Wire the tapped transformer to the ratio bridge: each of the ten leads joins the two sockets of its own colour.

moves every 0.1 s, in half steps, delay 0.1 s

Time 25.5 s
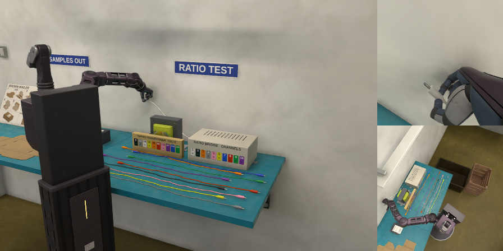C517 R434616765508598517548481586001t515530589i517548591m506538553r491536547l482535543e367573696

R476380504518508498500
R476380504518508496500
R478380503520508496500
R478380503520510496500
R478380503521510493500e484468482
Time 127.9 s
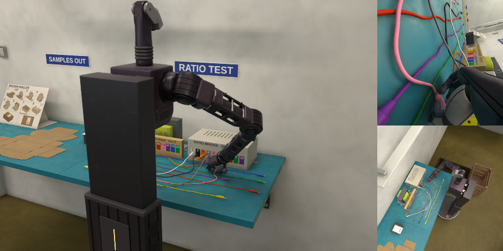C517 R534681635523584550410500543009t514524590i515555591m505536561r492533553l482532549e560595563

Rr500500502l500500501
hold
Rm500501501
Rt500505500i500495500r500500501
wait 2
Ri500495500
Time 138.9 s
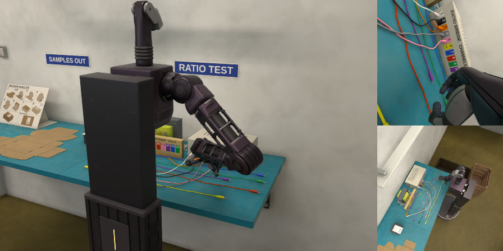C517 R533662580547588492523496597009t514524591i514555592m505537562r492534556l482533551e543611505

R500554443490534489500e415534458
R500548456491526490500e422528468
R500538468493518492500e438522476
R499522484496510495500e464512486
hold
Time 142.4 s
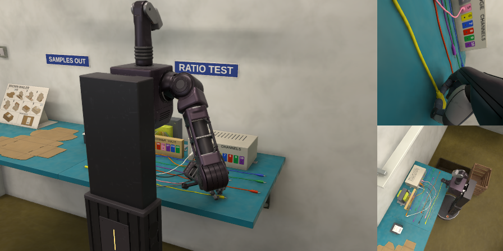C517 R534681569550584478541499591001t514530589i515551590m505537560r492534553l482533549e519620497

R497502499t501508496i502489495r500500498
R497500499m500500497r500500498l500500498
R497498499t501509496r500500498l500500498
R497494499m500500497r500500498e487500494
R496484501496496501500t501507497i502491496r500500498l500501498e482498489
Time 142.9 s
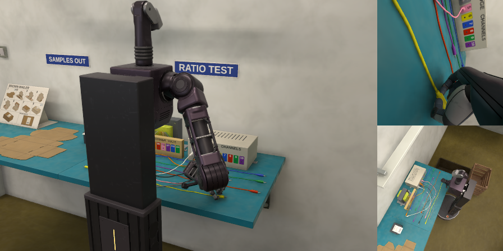C517 R534681569550584478541500591001t515530589i515550591m505537556r492534550l482533546e518620496

R493472504494492502500t501504498i501494498m500500498r500501498e490496489
R489462512490482503500t501503499i501496499m500501498l500501498e504494492
R488458521487472504500i500496498r500501499e513496500
R489466537483466506500r500501499l500501499e525502517
R492476553482462504500t500505498i501495498
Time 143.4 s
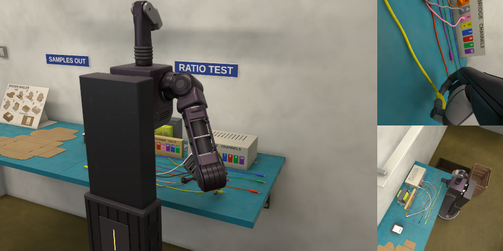C517 R532674571551584479528507596002t515529590i515550591m505538553r492535548l482534543e519619495

R496488564486462502500
R497492568488462502500
R499494568492462501500r499501499
R497494568496462499500
R497494568500462500500
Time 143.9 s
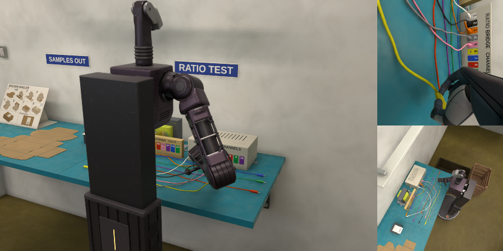C517 R531671585555582485500518598001t514529590i516549592m505538553r492535547l482535543e527621505

R499494568503462501500
R498494566508462504500t501506498i500493497
R500494565512462505500t501507497i501492496
R499494563516462505500t501509496i501491495
R501494563517464507500t502510495i502491495
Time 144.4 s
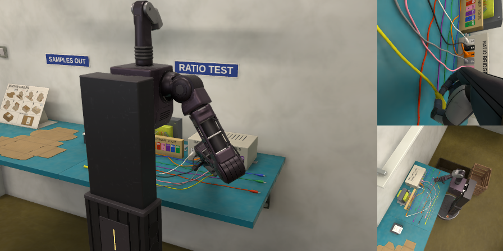C517 R531669603555583509466513593001t514529590i515549592m505538553r491536547l482535543e538620517

R500496559518466511500t502511494i502490494
R502498558521466512500t502512494i503489493
R503500554524466515500i502488493
R504500551523468518500
R506500551523470518500
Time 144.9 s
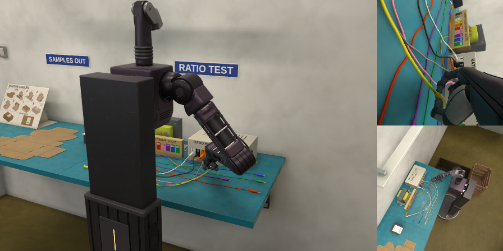C517 R531669618540584537440493580000t514531589i522548591m505538553r491536547l482535543e548614524

R505500549521472520500
R507502546522472522500
R508502546523474524500
R510504545523474524500t505510495i496489493
R510504545521476525500t505509496i496490493
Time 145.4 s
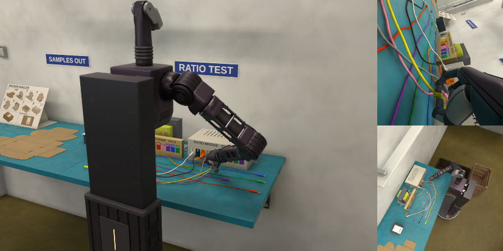C517 R532669629517580557428471563000t513531589i522548591m505538553r491536547l482535543e557606536

R510504543519474525500t505507497i498490494
R507504542515474527500t502505498i501495498
R507502542511472520500
R504502539506476513500i497495497
R502500525502484506500
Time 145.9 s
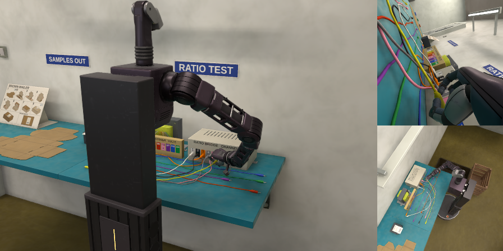C517 R534670641486571569425447539001t517529591i516549592m505538553r491536547l482535543e556601562

hold
R498500501
hold
hold
R499502503496498487500
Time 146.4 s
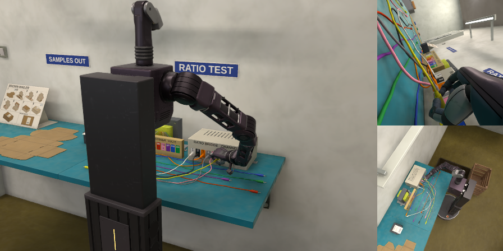C517 R534670644482571568424446536001t517529591i515549592m505538553r491536547l482535543e554601565

R500502506490494476500
R499502511488490468500
R499504511486490469500
R499504511487490466500t499507497
R501504510488490468500t499506497i501495498
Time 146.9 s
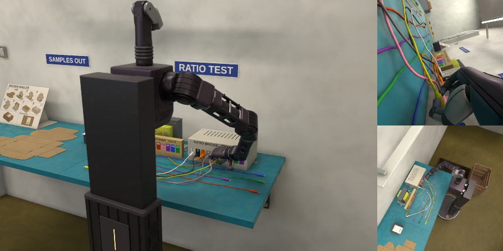C517 R535672645493579561413465535001t517529591i515549592m505538553r491536547l482535543e557595568

R501502510493492479500t499507497
R501500510t499506497
R502498508499500498500i501494497
R502500508t499507497i501493497
Rt500508496i502492496
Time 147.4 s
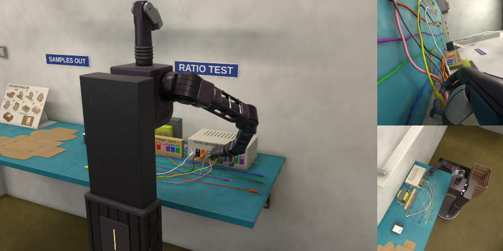C517 R535672647500581558408478532001t516529590i515549592m505538553r491536547l482535543e557592572

Rt500509495i502491495
R500500506t500510495i502490495
Rt500512494i501489494
hold
hold
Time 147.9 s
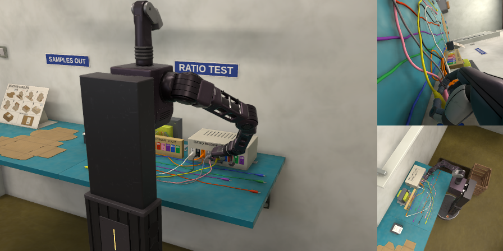C517 R536672648501582558408478532001t516530590i519548592m505538553r491536547l482535543e556592572

hold
hold
hold
R494500494501502504500
R491498486502502508500
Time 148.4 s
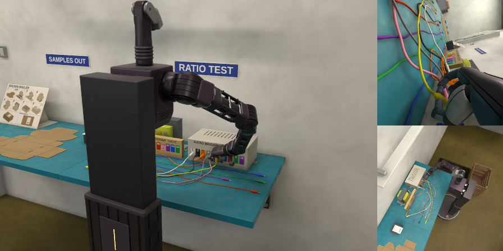C517 R536672648500581558408477532000t514530590i520548592m505538553r491536547l482535543e557592572

R490498482505504515500t502509495i498490494
R493494485509506522500t502508496i498491495
R496494487511510528500t502505498i497495497
R497494490512510530500
R497494490514510529500i499494497
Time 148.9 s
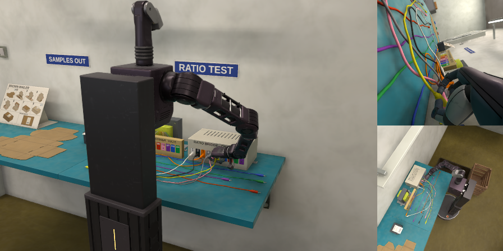C517 R534671645490577563415461535001t514530590i517549592m505538553r491536547l482535543e556598566

R497494490513508527500
R498496492510506518500
hold
hold
hold
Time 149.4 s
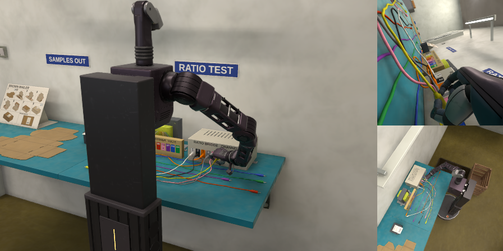C517 R534670643482570569424445536001t515529590i516549592m505538553r491536547l482535543e554602564

hold
hold
R497498499
R497498497
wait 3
R499502504494500487500
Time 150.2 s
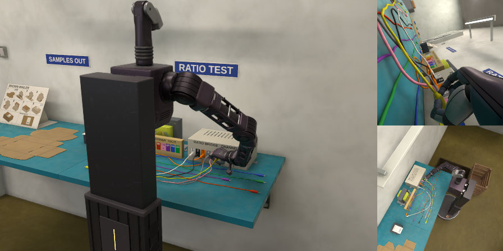C517 R534670643482570569424445536001t515529590i516549592m505538553r491536547l482535543e554602563

R501504508488502477500
R504506511484502470500
R503506510483502468500
R504506511483502468500
R504506511486502471500
